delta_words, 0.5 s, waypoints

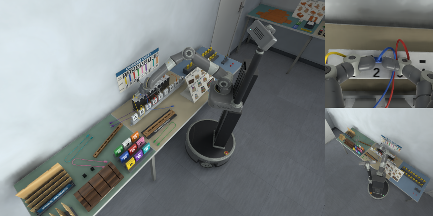R -216 1287 1284, -38 83 41, 68 -5 73, 9, tips 0 -18 158, 30 112 167, 0 15 160, -30 116 165. Base. Camera 1442, 0 76 65, 100 0 0

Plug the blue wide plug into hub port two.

R up 3 near 1 tipaway 0 open 9t500496499i500513490m500505500r500509492 B500500500
